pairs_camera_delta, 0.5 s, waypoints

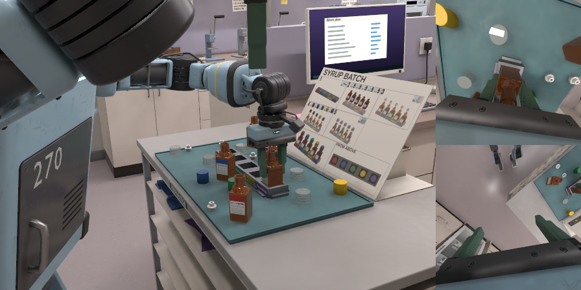R 52 -120 543, 5 95 31, 9 -31 95, 110. L 137 64 1041, 5 95 31, -92 17 -36, 42. Base. Camera 457, -5 -95 -31

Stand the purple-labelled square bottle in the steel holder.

R: position x=+0 y=+0 z=+0 | L: position x=+0 y=+0 z=+0 rotation rx=-0.1 ry=+0.0 rz=+0.1 grip=+10 | base forward=+0 left=+0 turn_left=+0.0
